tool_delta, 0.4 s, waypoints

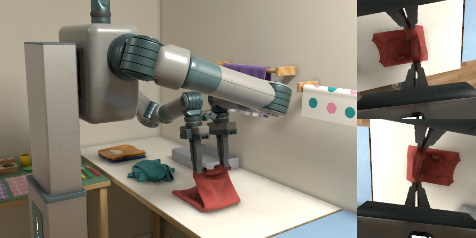R 182 486 1497, 9 98 -15, -55 18 82, 7. L 75 486 1425, 10 98 -14, 54 -17 -82, 7. Base. Camera 631, 0 20 98, 100 -1 0

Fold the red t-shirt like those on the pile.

R500500500500500500497 L500500500500500500497 B500560500
